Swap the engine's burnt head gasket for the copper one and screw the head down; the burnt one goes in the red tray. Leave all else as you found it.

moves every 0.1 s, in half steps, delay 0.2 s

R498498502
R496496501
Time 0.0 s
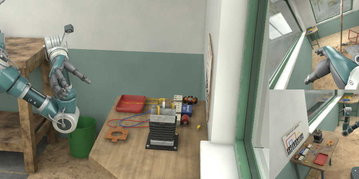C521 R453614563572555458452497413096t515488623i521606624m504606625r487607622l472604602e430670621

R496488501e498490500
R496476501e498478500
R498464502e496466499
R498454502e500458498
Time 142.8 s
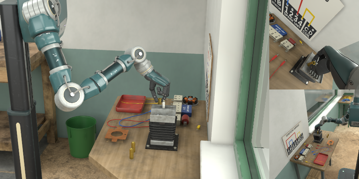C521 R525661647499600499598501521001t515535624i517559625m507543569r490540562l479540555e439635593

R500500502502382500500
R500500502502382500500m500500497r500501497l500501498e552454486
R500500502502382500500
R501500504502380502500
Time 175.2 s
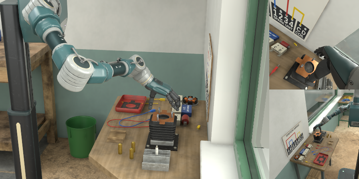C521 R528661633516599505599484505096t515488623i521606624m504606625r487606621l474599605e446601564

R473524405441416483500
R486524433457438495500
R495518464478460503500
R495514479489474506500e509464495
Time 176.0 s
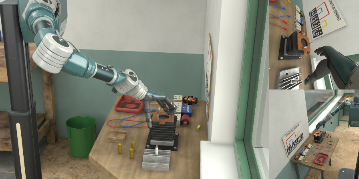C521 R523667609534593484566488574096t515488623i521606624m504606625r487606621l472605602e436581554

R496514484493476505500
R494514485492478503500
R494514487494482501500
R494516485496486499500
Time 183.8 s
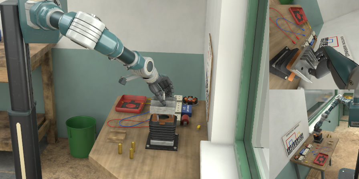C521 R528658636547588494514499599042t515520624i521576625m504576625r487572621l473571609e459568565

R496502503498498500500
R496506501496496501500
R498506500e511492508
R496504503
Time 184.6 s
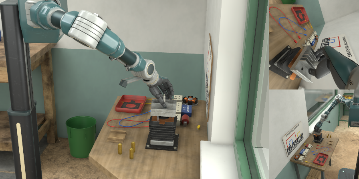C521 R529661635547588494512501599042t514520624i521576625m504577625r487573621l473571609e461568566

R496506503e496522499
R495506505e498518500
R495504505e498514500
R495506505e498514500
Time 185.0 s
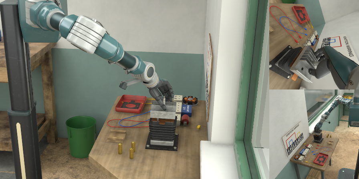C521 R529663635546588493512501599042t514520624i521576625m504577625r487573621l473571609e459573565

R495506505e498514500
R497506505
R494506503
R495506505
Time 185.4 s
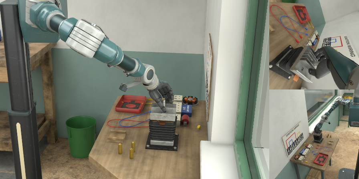C521 R529666636546588493512501599042t514520624i521576625m504577625r487573621l473571609e459576565

R495502505
hold
hold
R497502505500498500500t500531490i500480495m500490497r501497500
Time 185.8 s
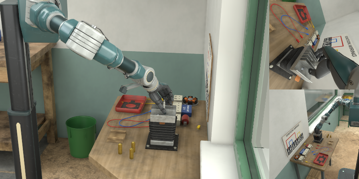C521 R528667635547588494512501599042t514520624i521576625m504576625r487572621l473571609e459577565

Rt500511498i500493499m500497499r500499500e502500502
R497500505498498500500t500499500i500501500m500501500r500501500l500501500
Rt500499500m500501500r500502500l500502500
R496488503t500499500i500502500m500502500r500503500l500503500e491502493
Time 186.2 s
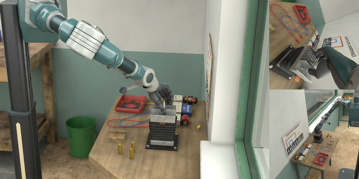C521 R528667636547588495511500599044t515518624i521577626m504577625r487572621l473571609e459577565

R496470503t499499500i500502500m500502500r500503500l500503500e486500490
R494444503t500495500i500505500m500505500r500506500l500507500e481484485
R490424502t500489500i500510500m500510500r500511500l500514500e477466479
R468418487r500510500l500513500
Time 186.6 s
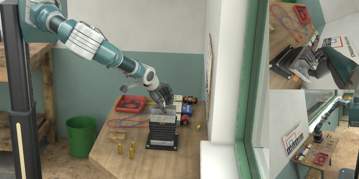C521 R529663636547588494511501599049t514516624i521579626m504579625r487575621l473574609e457576564

R443428468t500495500i500504500m500504500r500507500
R424454455i500499500m500499500
R422482453500502500500
R442510466
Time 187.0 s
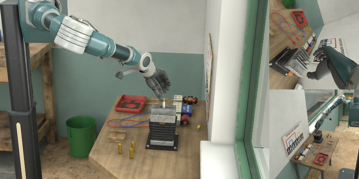C521 R521648631547588494511501599067t514507624i521588626m504588625r487587621l473589609e444570556

R469522485
R490518500
hold
R496500503
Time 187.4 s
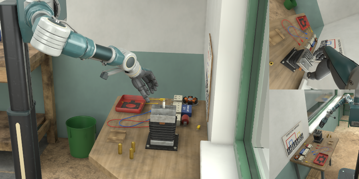C521 R511650624547588494512500599065t514507624i521587626m504587625r487587621l473589609e436571552

hold
Rl499501500
Rt500498500i499503500m500495498r500499500
Rt501492500i498509500m500478490r500485496l500495501
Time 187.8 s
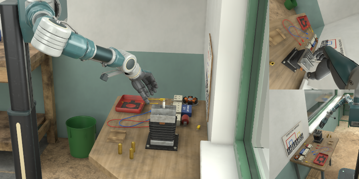C521 R511650624547588494512501599065t514507624i521587626m504587625r487587621l473589609e435571552

Rt501486500i496515499m501465472r502460478l505467496
Rt500484499i495515498m502466461r502458459l507450474
Rm502481463r501472456l505460454
Rr501491472l501485460
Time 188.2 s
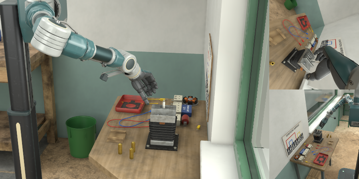C521 R511650624546588494512501599068t515495625i518600625m505556605r490556607l476565609e435571552

Rr501499490l499501479
Rm500499497r501500497l500501494
Rm500500498r500501495l501501496
R497498507
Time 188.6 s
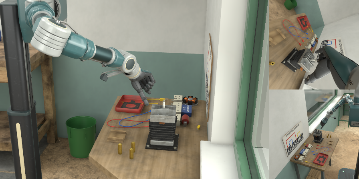C521 R511650624546588494512501599072t515488623i515606624m506544576r490539571l478539563e435571552

R498498510502500500500
R497498517506500499500
R495498523508500499500
R493498531512500500500
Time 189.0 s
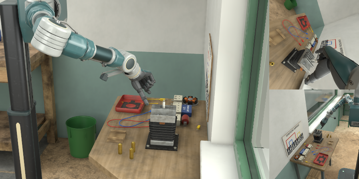C521 R511650626547588496512499599072t515488623i515606624m506544574r490540566l479539560e436571553

R494496537514500500500
R495494543518500499500e502518502
R493492548520502499500e500524502
R490492550524502498500e498528502
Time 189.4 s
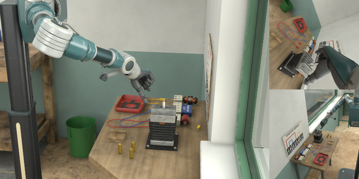C521 R511650631547588503512491599072t515488623i515606624m506544574r490540566l479539560e437573553

R492488554526504498500e501530504
R492486554528506500500e499532504
R494484556530510499500e499536506
R496482553532512499500e497538507
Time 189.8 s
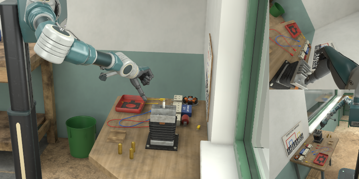C521 R510648642548586517514474595072t515488623i515606624m506544574r490540566l479539560e437579554

R495480549532514499500e495540505
R498480543533518501500e489544506
R500480538535520501500e485546506
R505480530535526503500e481548507
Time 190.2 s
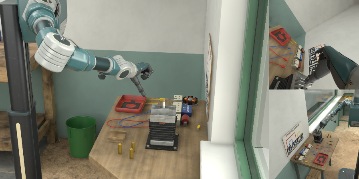C521 R510644651550581532522453585072t515488623i515606624m506544574r490540566l479539560e436586555

R507482519535528505500e475550508
R509488507531532505500e471548507
R509492495529534508500e467546507
R510498484528538508500e463544508
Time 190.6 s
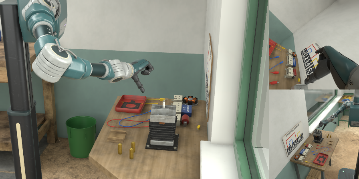C521 R512641656554573541537435566072t515488623i515606624m506544574r490540566l479539560e432596557

R508506472524540510500e457542509
R506514461522542513500e453540507
R503522451519542515500e449536508
R497530442515544516500e447530508
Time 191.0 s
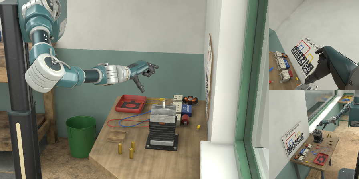C521 R514641651561570539557428540072t515488623i515606624m506544574r490540566l479539560e424604558

R490536437513544518500e445526509
R483544432511544521500e444522507
R477548429507542521500e444516507
R468548426503542522500e444512507
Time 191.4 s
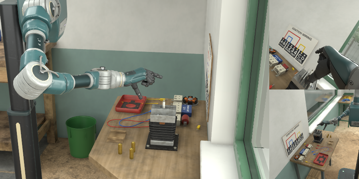C521 R513648638562574528574433512072t515488623i515606624m506544574r490540566l479539560e413610560

R462550427502540524500e444508507
R455550428500538524500e446504506
R451548431500536524500e448500506
R448544435497532523500e450498506
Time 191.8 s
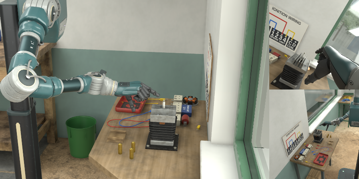C521 R506659622555583513584447487072t515488623i515606624m506544574r490540566l479539560e401612561

R448540439497530523500e454496505
R447536443495528521500e460492504
R448532449497524521500e464490504
R451528457497520519500e466490503
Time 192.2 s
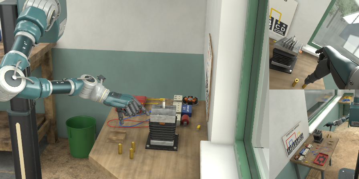C521 R495668608542591501586460468072t515488623i515606624m506544574r490540566l479539560e392611563

R456522464497518517500e472492502
R463518469496516513500e478492501
R470514476498512510500e482492501
R477510483497508509500e486492500
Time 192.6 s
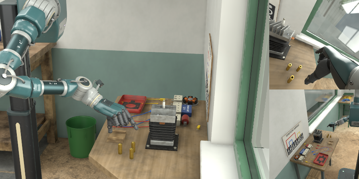C521 R485673598530595494585470456072t515488623i515606624m506544574r490540566l479539560e386610563

R484504490497504507500e492494499
R491502497
hold
R500500502
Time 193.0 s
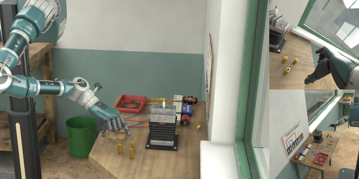C521 R480676594524597491584475452072t515488623i515606624m506544574r490540566l479539560e384609564

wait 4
R502500500
hold
hold
hold
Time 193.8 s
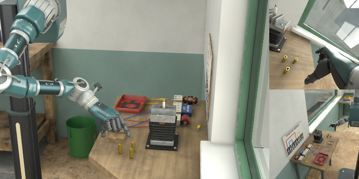C521 R481676594524597491584475452072t515488623i515606624m506544574r490540566l479539560e384609564

R505492505500500502500t500509501i500495501
R509486509501500504500t500515502i500490502
R520490513503500506500t500515501i500488501
R527502518503500506500t500511500i500487500
R538514524503498508500t500509500i500488500
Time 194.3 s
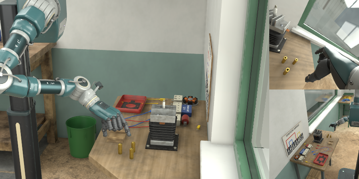C521 R482674595523597492585476452057t515499625i515598625m506544574r490540566l479539560e386610563

R543526530502498512500t500511500i500488500
R543538528504496516500t500505500i500494500
R534548523507496517500t500503500i500495500
R524548514507498517500t500502500i500497500
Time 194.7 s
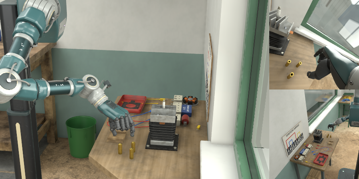C521 R490678600516599494586483453036t515512625i515582625m506544574r490540566l479539560e395619568

R518542511506498515500i500497500
R511532506504498514500t500502500i500496500
R505522503504500512500t501515498i501484498m500500498r500500498l500500498
R500512502t500501500i500501500m500499500r500500499l500499500
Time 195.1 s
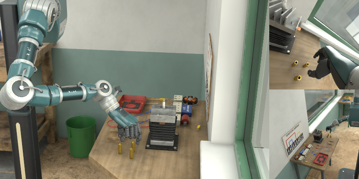C521 R495688603503600499589497454031t515515625i515577625m506544574r490540566l479539560e401624571

Ri500505500m500500501r500500501
Rm500500501r500500501l500500501
Rt500497500
hold
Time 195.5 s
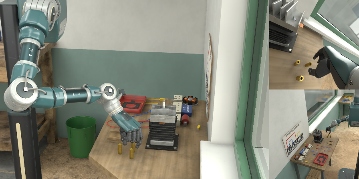C521 R495690603500600500589500454028t515518625i515576625m506543574r490540566l479539560e403625572

hold
hold
R496500501
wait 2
R498498502
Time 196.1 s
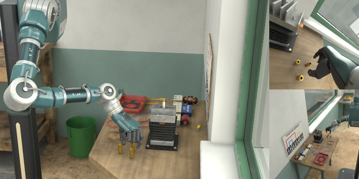C521 R495690603500600500589500454030t515516625i515578625m506544574r490540566l479539560e402625571

hold
R498506502t500507500i499495500e504498497
R501520504t500512500i499489500e505504503
R501528504500502500500t500513500i500489500
R501526504t500512500i501488500
R498518502i501490500
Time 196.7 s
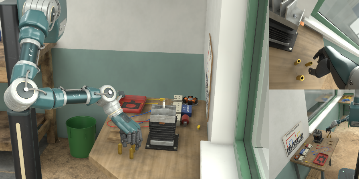C521 R495693603500600500588500453015t515526625i515569625m506543574r490540566l479539560e403626572

R498508500t501504499i501495499r500500499l500500499
R498502500t500501500i500499500r500501500l501500500
Rt500502499i500498499
Rt501509498i501491498m500500498r500500499l500500499
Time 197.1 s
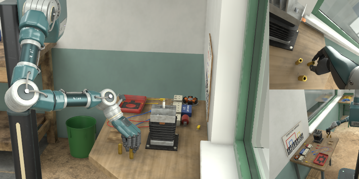C521 R495696603500600500588500453005t515533624i516561625m506544574r490541566l479539559e403627573

Rt501515495i502485495m500500497r500500497l500500497
Rt502516494i503484494m500500497
Rm500500497r500500497l501501497
R498490502498498500500m500500497r500500497
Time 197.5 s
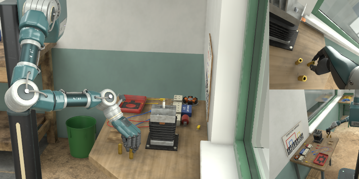C521 R495696603500600500588500453001t515535624i516559625m506544571r490541563l479539557e403627573

R499474504498494500500m500500497l501501498
R507444509500476500500m500500497r500500497l500500498
R517412516500450500500
R530392526500422500500m500500497r500501497l500500498
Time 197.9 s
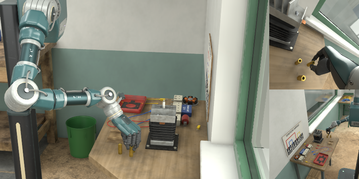C521 R495691604500600500591500459001t515535624i517559625m506544568r490541560l479540554e403624570

R540390538500402500500
R547402541500396500500t502515495m500500497r500501498l500501498
R544420538500404502500
R542434534502414502500m500501498r499501498
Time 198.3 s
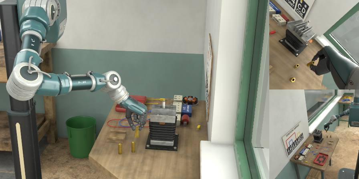C521 R503670609500600499598500521001t515535624i517559625m506544565r490541558l479541552e414604557

R542440536502416500500
R544442538502414500500
R549444543502410500500
R558442550502400500500
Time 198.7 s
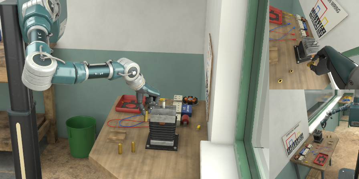C521 R512658616499600499569501572002t515535624i517559625m506545563r490542556l478541551e427600557

R568442560502392500500
R582450570502388500500
R584470572500394500500
R568512558500414498500
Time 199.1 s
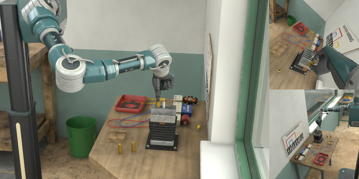C521 R527647627500600501502499600002t515535624i517559625m506545563r490542556l478541551e455605573

R542544538500438498500
R515550516500466500500
R501532504498486498500
R496516499
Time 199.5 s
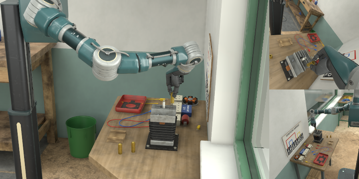C521 R538652636499600501456499590002t515535624i517559625m506545563r490542556l478541551e474603593

hold
hold
hold
hold
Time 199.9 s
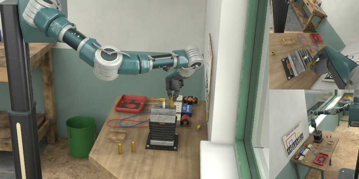C521 R537654636500600500455500589002t515535624i517559625m506545563r490542556l478541551e474604593

hold
R498496502
hold
Rt503515495r500501500l500501500
hold
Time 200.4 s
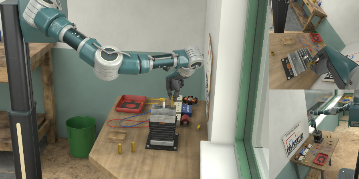C521 R538654636500600500455500589002t515535624i517559625m506545563r490542556l478541551e474604594

hold
R496508503
R496516503
R497522505
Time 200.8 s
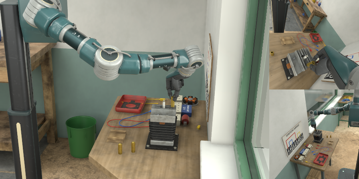C521 R538655636500600500455500589002t516535624i517559625m506545563r490543556l478542551e474604594

R497520505
R496514503
R496508501
R496504501
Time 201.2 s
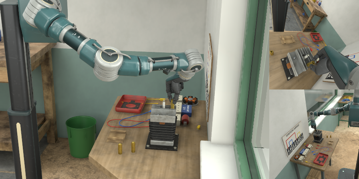C521 R538659636500600500455500589002t516535624i517559625m506545563r490543556l478542551e474605595

R496504503
R498504502
R500504500
hold
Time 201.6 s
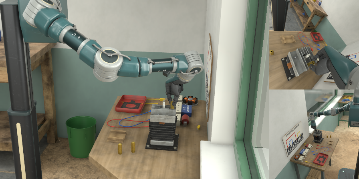C521 R537660636500600500455500589002t516535624i517559625m506545563r490543556l478542551e474606595

hold
R498498500500524500500
R498498500500550500500
R496498499500582500500e442522438
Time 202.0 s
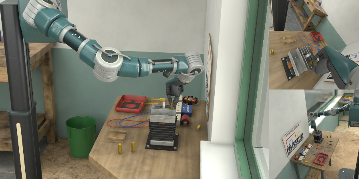C521 R538660636500600500456500590002t516535624i517558625m506545563r490543556l478542551e473606594

R498498500500604500500
R496498501500612500500
R496498503502610498500
R497498505502608498500e431548482
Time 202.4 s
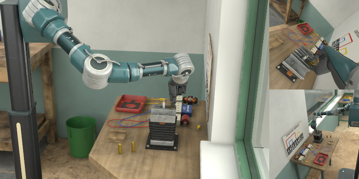C521 R538661635499600499516501599002t516535624i517558625m506545563r490543556l478542551e459611581

R497498505500606498500e436576520
R497498505500606500500e451576536
R497498505500608500500
R497498505500610500500
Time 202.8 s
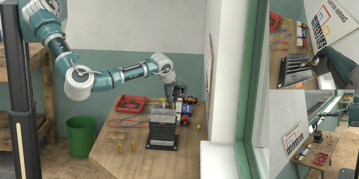C521 R537661635500600500579500561002t515535624i517558625m506545563r490543556l478542551e447623582

R497498505498616500500
R495498505498620500500t505516495
R495498507498622500500
R495498507498612500500
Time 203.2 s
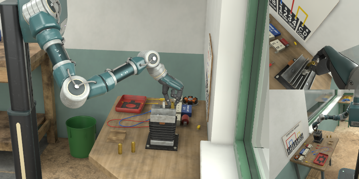C521 R537661636500600501597500477002t515535624i517559625m506545563r490543556l478542551e446633595

R495498507498590500500
R497498507498562500500
R497498505498532502500
hold
